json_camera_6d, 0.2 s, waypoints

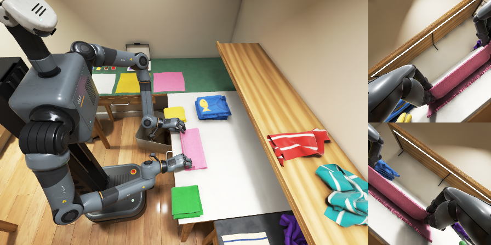R 22 217 968, 64 32 69, 72 -57 -40, 0, tips 16 39 124, 24 50 125, 6 49 125, -13 48 121. L -9 55 1103, 67 48 57, -74 43 52, 0, tips 14 -40 124, 24 -48 124, 6 -51 125, -13 -48 121. Base. Camera 1721, 5 -64 -77
{"right": {"position": [0.022, 0.217, 0.968], "rotation": [-0.268, -0.751, 0.603, 0.716, -0.574, -0.398], "gripper": 0.000, "thumb": [0.016, 0.039, 0.124], "index": [0.024, 0.050, 0.125], "middle": [0.006, 0.049, 0.125], "ring": [-0.013, 0.048, 0.121]}, "left": {"position": [-0.009, 0.055, 1.103], "rotation": [-0.006, 0.767, -0.641, -0.743, 0.426, 0.516], "gripper": 0.000, "thumb": [0.014, -0.040, 0.124], "index": [0.024, -0.048, 0.124], "middle": [0.006, -0.051, 0.125], "ring": [-0.013, -0.048, 0.121]}, "base": [0.000, 0.000, 0.000]}

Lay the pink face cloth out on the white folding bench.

{"right": {"position": [0.021, 0.219, 0.969], "rotation": [-0.263, -0.752, 0.605, 0.717, -0.572, -0.399], "gripper": 0.000, "thumb": [0.023, 0.077, 0.103], "index": [0.022, 0.026, 0.113], "middle": [0.006, 0.037, 0.118], "ring": [-0.013, 0.048, 0.121]}, "left": {"position": [-0.011, 0.055, 1.104], "rotation": [0.002, 0.767, -0.642, -0.747, 0.427, 0.509], "gripper": 0.000, "thumb": [0.023, -0.078, 0.103], "index": [0.022, -0.026, 0.112], "middle": [0.006, -0.038, 0.118], "ring": [-0.012, -0.048, 0.121]}, "base": [0.000, 0.000, 0.000]}
